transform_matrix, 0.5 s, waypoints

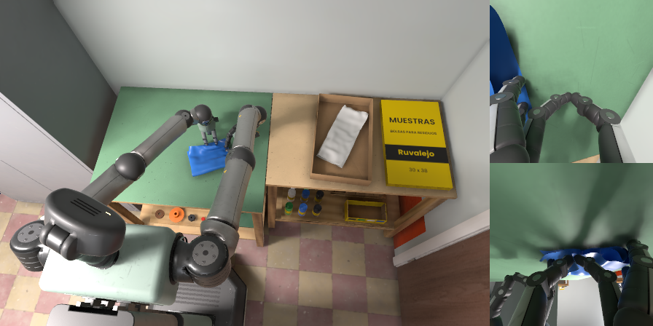R 647 -168 824, -25 59 -77, -92 -39 0, 0, tips 0 -5 146, 23 88 140, 0 11 149, -23 88 140. L 736 -74 841, 33 7 -94, 92 20 33, 0, tips 0 7 144, 23 -77 145, 0 -5 147, -23 -78 145. Base. Camera -48 -402 2150, 42 10 -90, 10 -99 -6
right matrix: 0.304 -0.919 -0.251 0.647 -0.703 -0.394 0.592 -0.168 -0.643 -0.003 -0.766 0.824; gripper: 0.000; thumb: 0.000 -0.005 0.146; index: 0.023 0.088 0.140; middle: 0.000 0.011 0.149; ring: -0.023 0.088 0.140
left matrix: -0.211 0.922 0.325 0.736 0.977 0.198 0.074 -0.074 0.004 0.333 -0.943 0.841; gripper: 0.000; thumb: 0.000 0.007 0.144; index: 0.023 -0.077 0.145; middle: 0.000 -0.005 0.147; ring: -0.023 -0.078 0.145
base: 0.000 0.000 0.000

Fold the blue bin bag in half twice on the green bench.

right matrix: 0.303 -0.921 -0.246 0.646 -0.706 -0.390 0.591 -0.167 -0.641 -0.005 -0.768 0.824; thumb: 0.000 0.003 0.143; index: 0.023 0.090 0.139; middle: 0.000 -0.001 0.145; ring: -0.023 0.090 0.138
left matrix: -0.212 0.921 0.327 0.736 0.977 0.198 0.075 -0.073 0.004 0.335 -0.942 0.840; gripper: 0.001; thumb: 0.000 0.002 0.142; index: 0.023 -0.078 0.145; middle: 0.000 0.004 0.142
base: -0.001 0.000 0.000
